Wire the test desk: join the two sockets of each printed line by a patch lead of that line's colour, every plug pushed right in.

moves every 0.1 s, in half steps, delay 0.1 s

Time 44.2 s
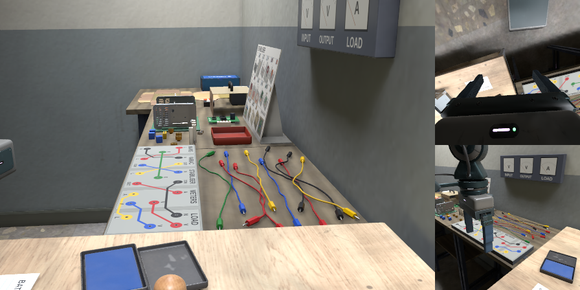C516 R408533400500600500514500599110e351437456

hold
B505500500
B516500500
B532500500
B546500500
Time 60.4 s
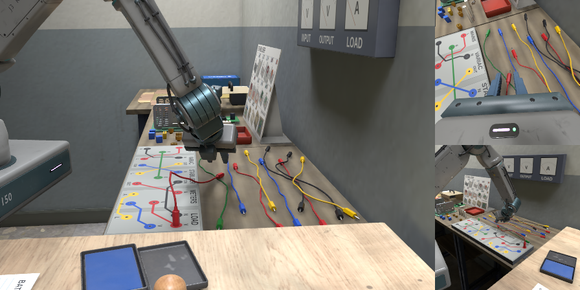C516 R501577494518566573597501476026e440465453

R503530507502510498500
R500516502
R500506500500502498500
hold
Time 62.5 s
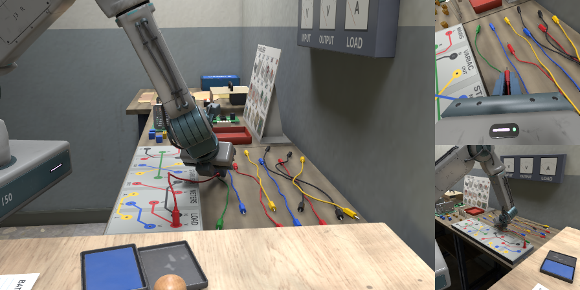C516 R502584495524566571595500468010e443469450

R463446453455496515500
R457450444444496519500
R452456435438498520500
R451464431436500519500
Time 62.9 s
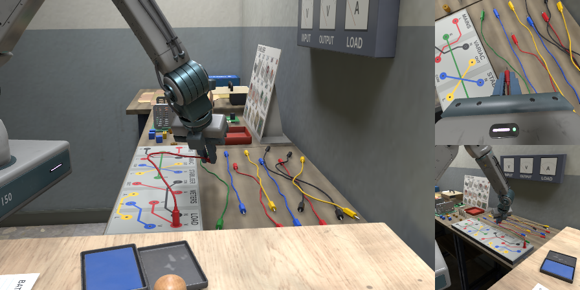C516 R495574486515586549596500471010e431455463

R449472430436502519500
R449480430435504521500
R451488431433504523500
R451496429431502523500
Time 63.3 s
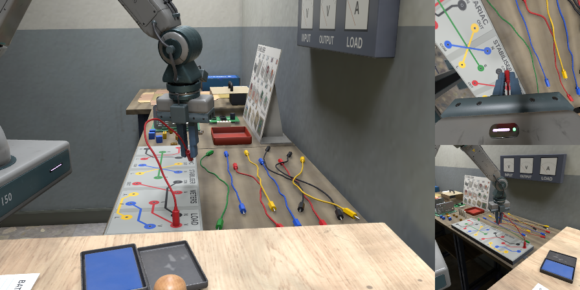C516 R484567472502600506595500470010e420448480

R452508423431502521500
R453520419438502520500
R460528424455500515500
R469534436474500510500
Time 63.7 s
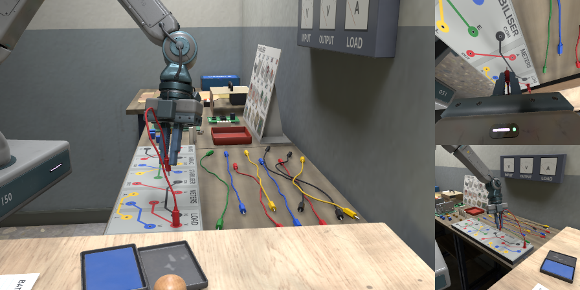C516 R474568456487591461595500468010e421454498

R478528452487500506500
R489520472
R496510489
hold
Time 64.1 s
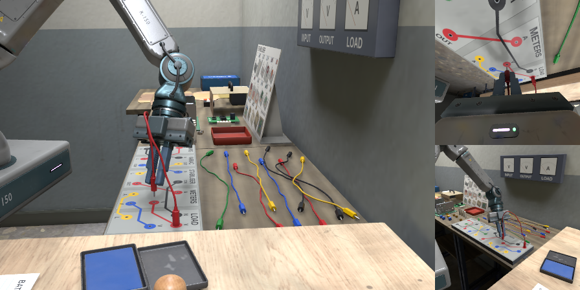C516 R470574446483585450595500468010e427459502

hold
R500500500
R500500500500500500504
R500502498500500498500
R500506498501500496500
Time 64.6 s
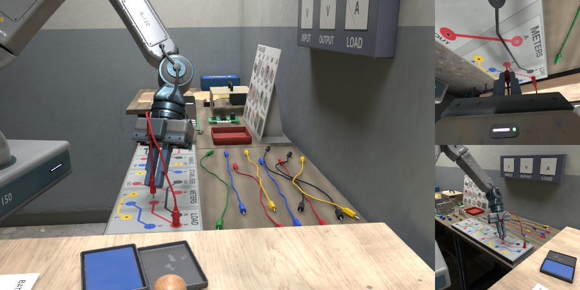C516 R469575445483585450595500468010e427459502

R500510498501500496500
R500510500
R500510500
R500512500
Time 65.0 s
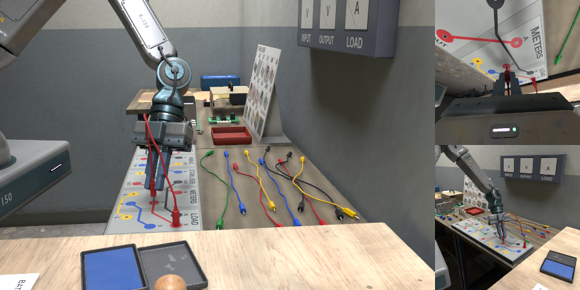C516 R470576445485585450595498468011e427460502

R500512498
R500514498
R500516498
R500518498
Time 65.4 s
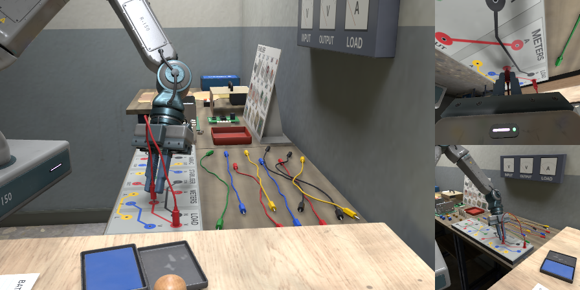C516 R469578445485585450595498468011e429461503

R500520498
R500524498
R500528498
R500532498
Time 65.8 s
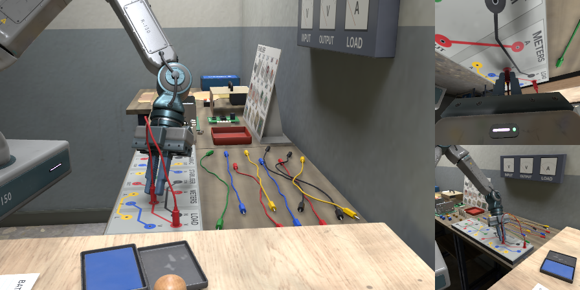C516 R469579445485585449595498468011e429462504

R500534498
R500534498
R502502498502500500500
hold
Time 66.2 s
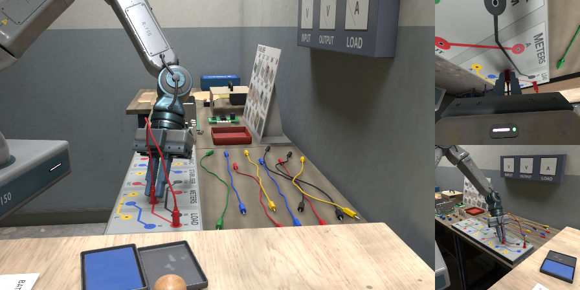C516 R469580445484584448595498468011e430463504

R500502498502500498500
hold
hold
hold
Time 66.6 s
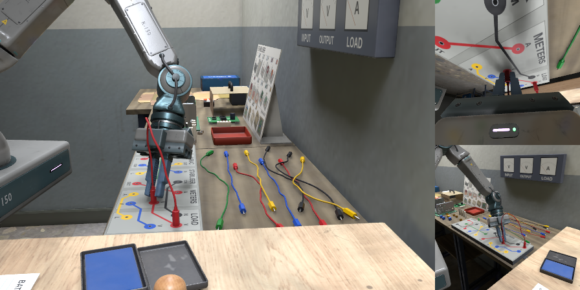C516 R469580445484585449595499468011e430463504

R500500500500500500500
hold
hold
hold
R500500500500500500512
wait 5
R502498500
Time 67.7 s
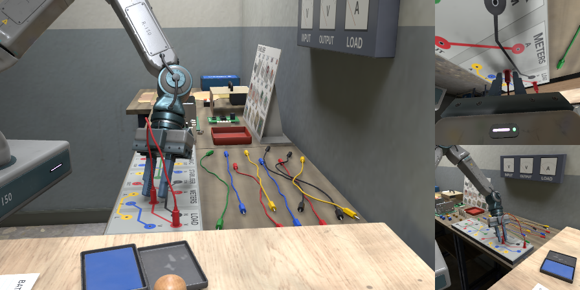C516 R469580445484585449595499468023e430463504

R503490507502498498500
R507478516504494499500
R520460528508478499500
R532452536514460498500
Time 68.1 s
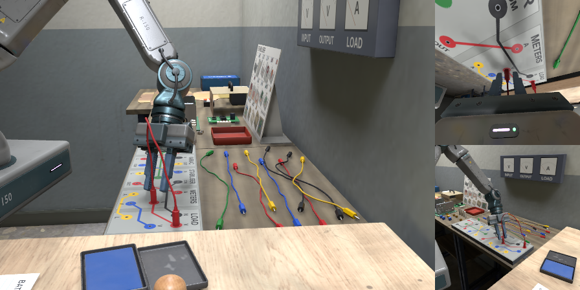C516 R471576448487586451596499472023e428461503

R539458535523444498500
R540468525526434500500
R540478517528432505500
R537486510527432507500
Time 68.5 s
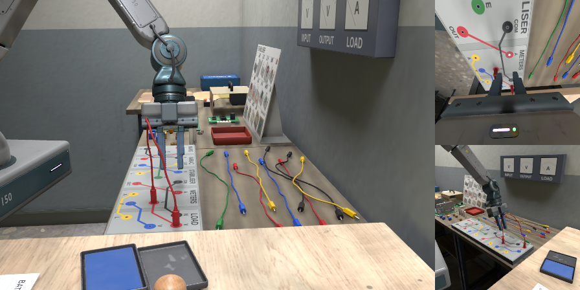C516 R479568454505593464599500514023e418450493

R534492506525434508500
R532494503522436512500
R530496503522436514500
R528498503521436518500
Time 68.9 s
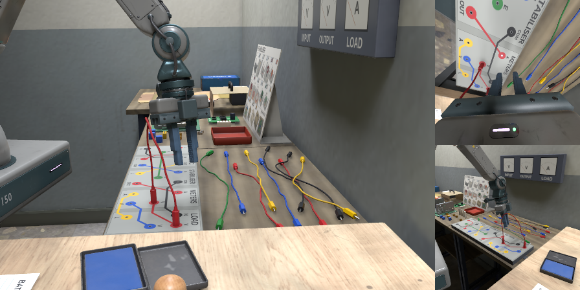C516 R486566456510598485582501558023e418446476

R528500501519434520500
R527500499516430523500
R523502496514428527500
R519502493511428528500
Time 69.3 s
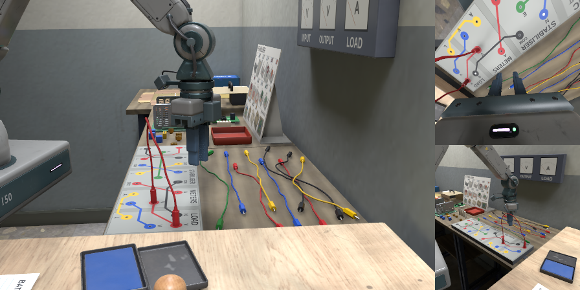C516 R492566456498600500544501590023e424450464

R517500493507428530500
R516498491503428531500
R516500491498428532500
R520502489495428532500
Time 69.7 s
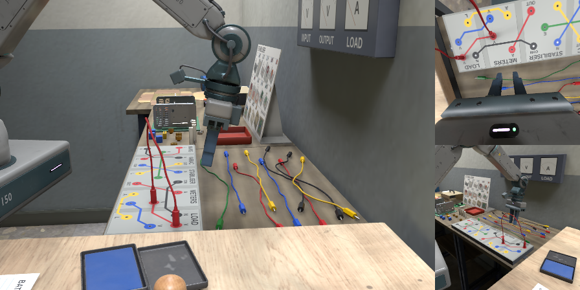C516 R495566454475597498492500600023e435459459

R522504490491428529500
R524508490487426528500
R526512488481426525500
R528516489478428523500
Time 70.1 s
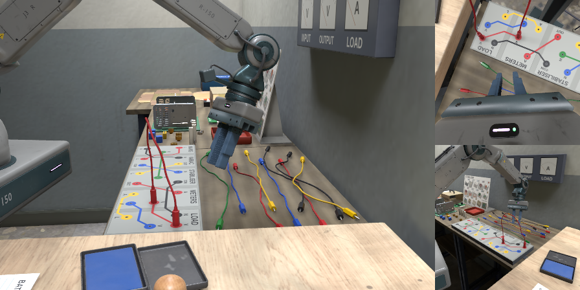C516 R500567452462589473442500581023e445469462

R530518489476428520500
R531524487475428518500
R533530487474428512500
R530536489472432507500
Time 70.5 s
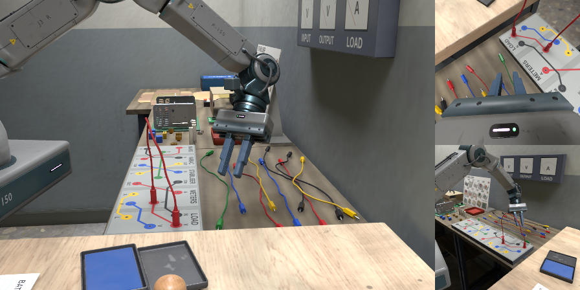C516 R507572449473576441409500541023e451476471

R526540492477442504500
R519544493483456503500
R511536496490474500500
R505526497496488499500
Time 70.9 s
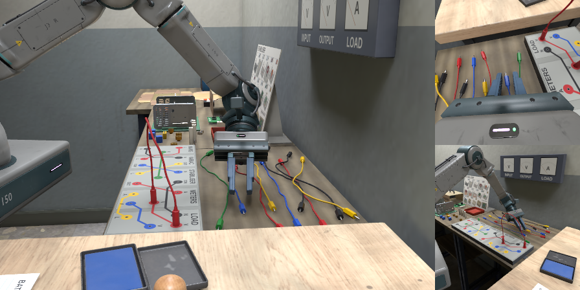C516 R512580447497565424400499503023e452479479

R502514500
hold
hold
R498500500
R498506498
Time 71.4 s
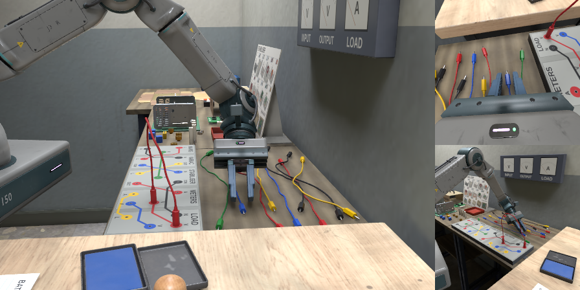C516 R512583447500565424400500500023e453481480

R500510498
R500514498498500500500
R500516500
R500514500
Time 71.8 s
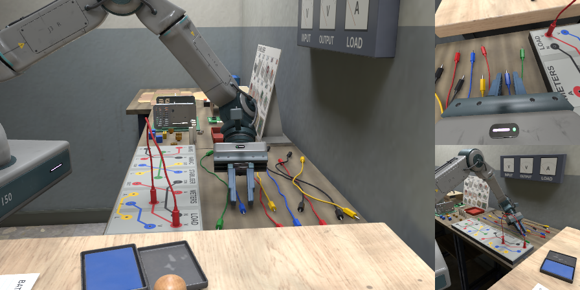C516 R512585447500564423400500500023e453482480

R500510500
R500506500
R500504500500500500477
hold
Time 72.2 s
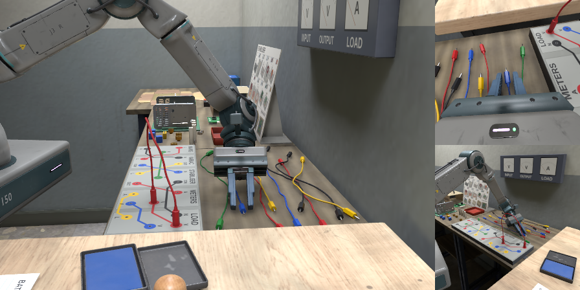C516 R512587447500564423400500501023e454484481

hold
hold
R502500500
R500488500502498498500
R497472504508496499500
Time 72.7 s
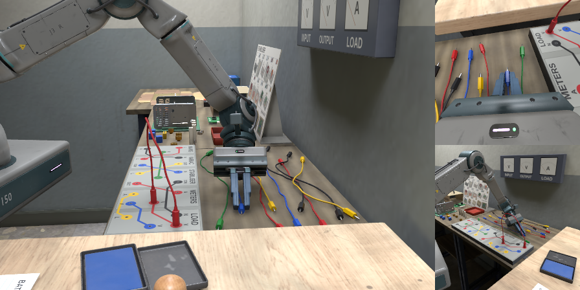C516 R512587447499564423400500501010e454484481

R485450514522490500500
R475436526536484502500
R463432538552478505500
R455438547563474509500
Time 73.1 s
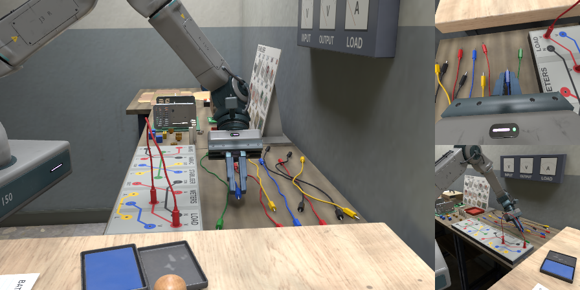C516 R510578450505575434400500493010e447471476

R452448555569472512500
R451460561568472516500
R453476563568472520500
R455488561569470524500e478506395
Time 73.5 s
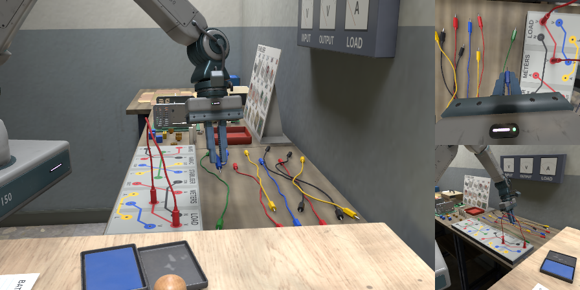C516 R500567461507597476403500474010e429454458

R455498559570470528500e501534387
R455504559570470532500e519560388
R452516565567472536500e537580401
R450524568561474537500
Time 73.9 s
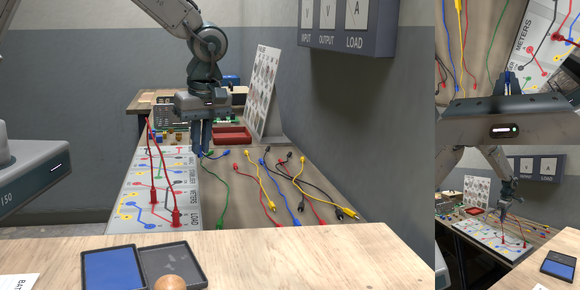C516 R490565474488597523411500454010e428459437

R452534567546480528500
R457538560529486519500
R466530543514494511500
R479520527507498505500
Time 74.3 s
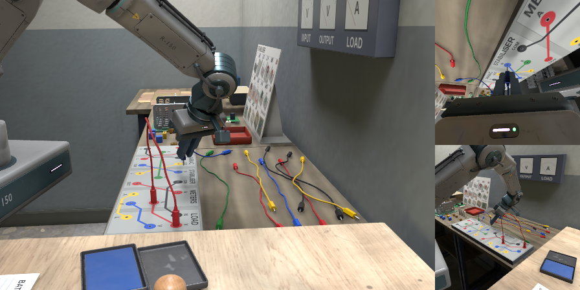C516 R480572487464579549419500441010e437475425

R490510510
hold
R500500500
hold
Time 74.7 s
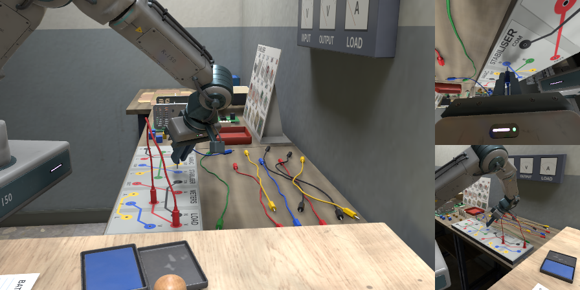C516 R477574491461577552420500440010e438477424

R500500500500500500504
R500504500500500498500
R502508500501500496500
R502510500501500496500
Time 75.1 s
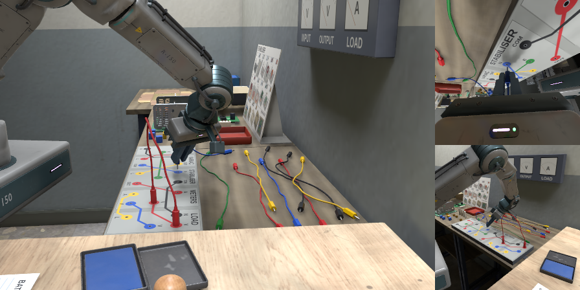C516 R477575491462577552420501440011e438477424

R500510500
R500510500
R500512500
R500512500
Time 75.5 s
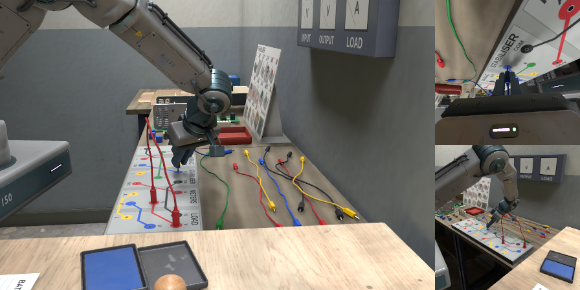C516 R478577491463577552420502440011e439478424

R500514500
R500518500
R500520502
R500520502
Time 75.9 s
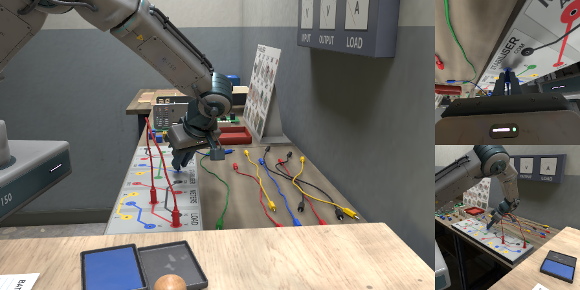C516 R478578491463577552420502440011e439480423

R500524502
R500528502
R500532502
R500536502
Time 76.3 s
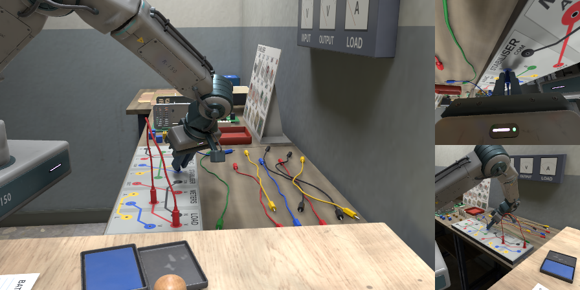C516 R478579491462576553420502440011e440481423

R500538502
R502502500500500500500
R502502502498500498500
hold
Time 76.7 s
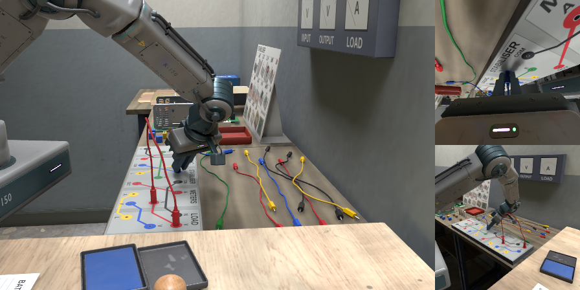C516 R478580491462576553420502440011e440482423

hold
hold
hold
R500500500500500500500
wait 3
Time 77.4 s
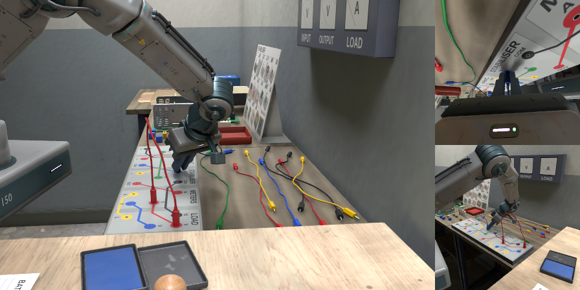C516 R478580491462576552420502440011e440481423

hold
R500500500500500500512
hold
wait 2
R502496498498502498500
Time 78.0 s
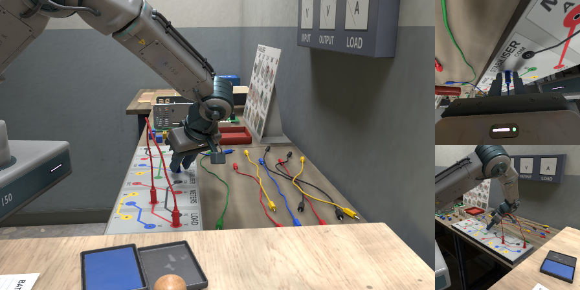C516 R478580491462576552420502440023e440481423

R507488493
R514476488494512497500
R527464484490530496500
R532462491487548496500
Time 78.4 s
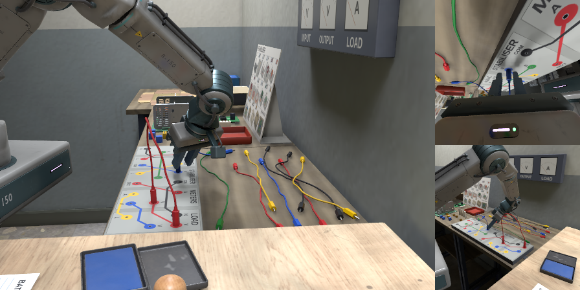C516 R480576489467578552416502445023e438478423

R532472502483564495500
R529486511479572494500
R525494519478572496500
R521500522478572500500
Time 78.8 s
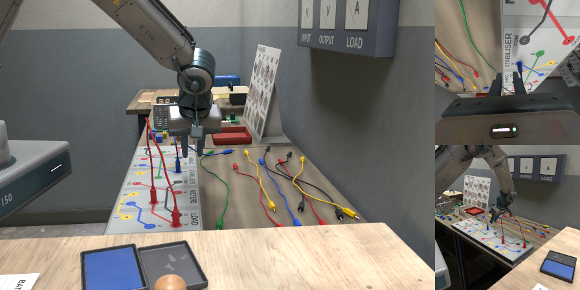C516 R486571490495586550401500489023e430465429

R518504523477570504500
R516506525479570504500
R514508527481568507500
R512508526480566509500
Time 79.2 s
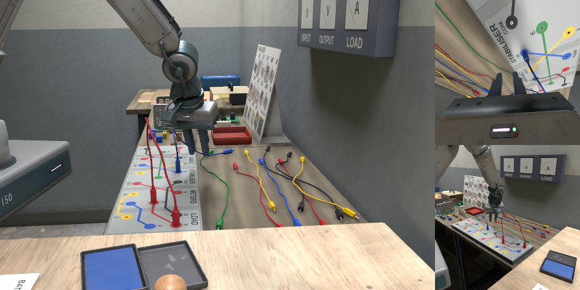C516 R490572495514593533408500540023e427454448

R510506526482564513500
R507504528483564515500
R506504525485564518500
R503504527484566520500
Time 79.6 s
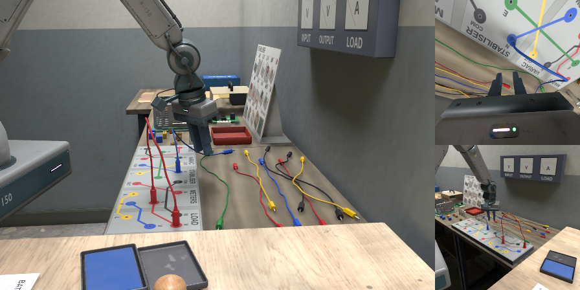C516 R492574500515598514436499577023e426451472

R501502531486568524500
R498498532489568529500
R498494532493568531500
R500490533497570532500
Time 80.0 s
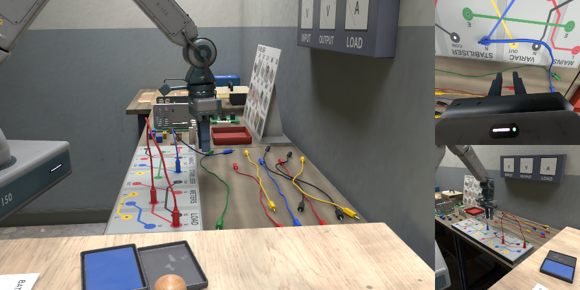C516 R492573507500600500480500598023e428455489

R502488535502570533500
R504488535506570534500
R504490533509570532500
R506490536513570529500
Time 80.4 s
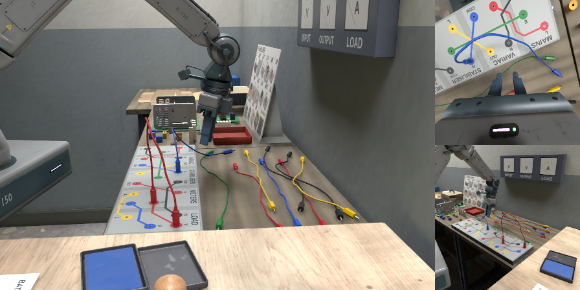C516 R493571514477597508532500595023e435463494

R508488538518570527500
R510490538522570524500
R512492539523570522500
R514492539525572519500
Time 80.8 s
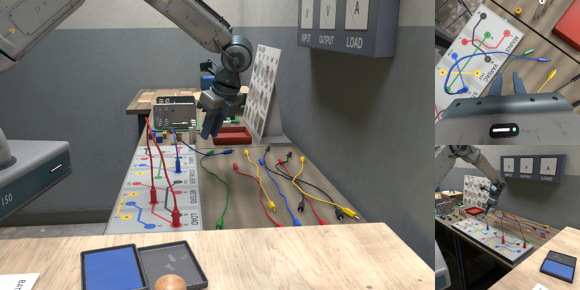C516 R495569522470589534575500567023e440467491

R516494539526572513500e496488479
R515498541527572509500e487482482
R517500544526570504500
R519504544524570502500
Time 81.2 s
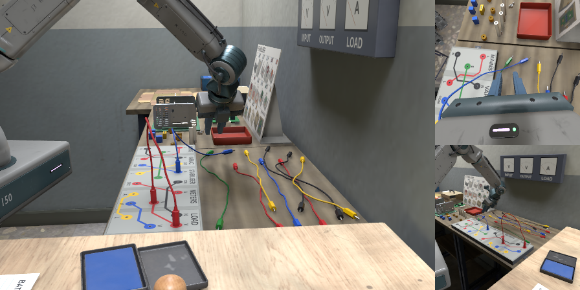C516 R498568531488577562598500520023e440465486

R523508543520570499500
R523514543517568497500
R523518541513562496500e495494505
R520524538511554496500e498504522
